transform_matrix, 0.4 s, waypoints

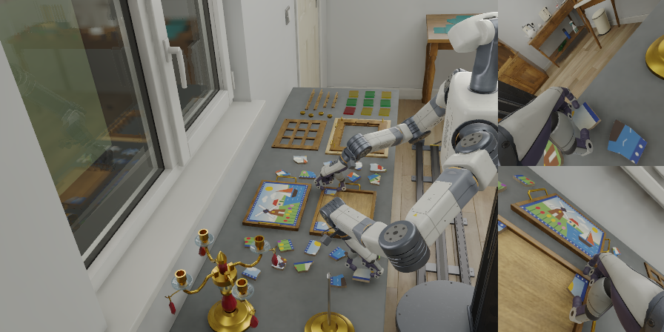R 507 -130 18, 0 7 -100, 100 0 0, 30, tips 15 15 108, 16 77 108, 6 45 63, -11 43 56, -22 42 51. L 352 301 22, 0 0 -100, 95 -32 0, 28, tips 17 -18 108, 17 -76 108, 6 -45 63, -10 -42 56, -22 -42 51. Base. Camera 313 1415 1126, 27 -81 -53, -96 -26 -9
right matrix: 0.000 1.000 0.000 0.507 0.998 0.000 0.067 -0.130 0.067 0.000 -0.998 0.018; gripper: 0.030; thumb: 0.015 0.015 0.108; index: 0.016 0.077 0.108; middle: 0.006 0.045 0.063; ring: -0.011 0.043 0.056; little: -0.022 0.042 0.051
left matrix: 0.324 0.946 0.005 0.352 0.946 -0.324 -0.002 0.301 0.000 0.005 -1.000 0.022; gripper: 0.028; thumb: 0.017 -0.018 0.108; index: 0.017 -0.076 0.108; middle: 0.006 -0.045 0.063; ring: -0.010 -0.042 0.056; little: -0.022 -0.042 0.051
base: 0.000 0.000 0.000

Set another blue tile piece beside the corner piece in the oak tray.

right matrix: 0.008 1.000 -0.002 0.509 0.998 -0.008 0.059 -0.138 0.059 -0.003 -0.998 0.052; gripper: 0.040; thumb: 0.015 0.009 0.117; index: 0.015 0.085 0.117; middle: 0.006 0.043 0.073; ring: -0.010 0.039 0.063; little: -0.021 0.040 0.057
left matrix: -0.229 0.974 0.006 0.371 0.974 0.229 0.002 0.228 0.000 0.006 -1.000 0.043; gripper: 0.012; thumb: 0.017 -0.029 0.104; index: 0.019 -0.064 0.104; ring: -0.011 -0.042 0.056
